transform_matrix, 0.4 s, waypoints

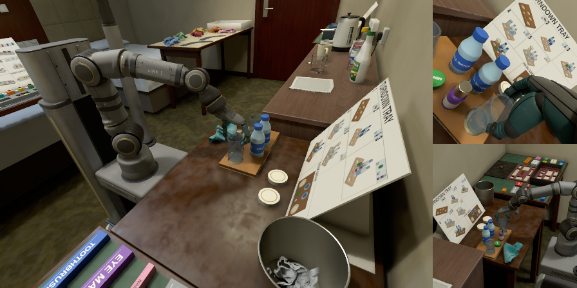R 441 119 101, 0 0 -100, 99 11 0, 44, tips 12 11 105, 18 67 105, 3 67 106. Base. Camera 687 -379 481, -44 69 -58, 86 50 -7
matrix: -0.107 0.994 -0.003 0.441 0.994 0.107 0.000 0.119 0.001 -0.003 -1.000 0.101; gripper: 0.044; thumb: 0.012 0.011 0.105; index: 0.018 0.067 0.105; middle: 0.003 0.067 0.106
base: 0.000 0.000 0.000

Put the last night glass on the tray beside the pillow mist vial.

matrix: -0.108 0.994 -0.005 0.441 0.994 0.108 0.000 0.118 0.001 -0.005 -1.000 0.092; gripper: 0.029; thumb: 0.014 0.028 0.102; index: 0.018 0.056 0.104; middle: 0.003 0.061 0.104
